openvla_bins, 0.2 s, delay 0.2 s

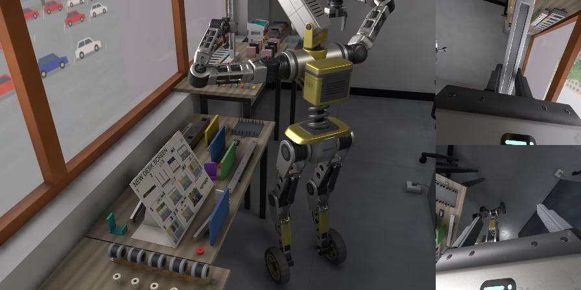R 631 -629 2152, 5 87 49, 93 -22 30, 110. L 67 -575 1938, 33 -23 91, -94 -12 31, 26. Base. Camera 1055, -4 -87 -50

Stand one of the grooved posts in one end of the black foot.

128 128 128 128 128 128 255 129 128 129 128 128 128 36 128 128 128
